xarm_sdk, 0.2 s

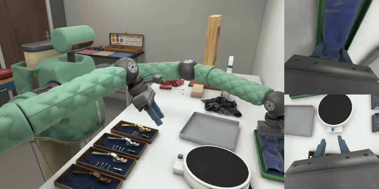R 650 -200 186, 55 15 -82, 27 -96 0, 40. L 1043 39 21, 11 1 -99, -99 -10 -11, 49. Base. Camera 893 -823 558, -41 82 -39, 89 45 0
right.set_servo_cartesian([650.1, -199.7, 185.5, 179.9, -35.1, 15.5])
right.set_gripper_position(307)
left.set_servo_cartesian([1042.6, 38.9, 21.0, -173.9, 0.1, -84.5])
left.set_gripper_position(380)
base.move(0.0, 0.0, 0.0)

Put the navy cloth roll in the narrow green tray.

right.set_servo_cartesian([650.1, -199.6, 185.5, 179.9, -35.1, 15.5])
left.set_servo_cartesian([1042.4, 39.2, 20.5, -174.0, 0.1, -84.5])
left.set_gripper_position(496)
base.move(0.2, 0.0, 0.0)
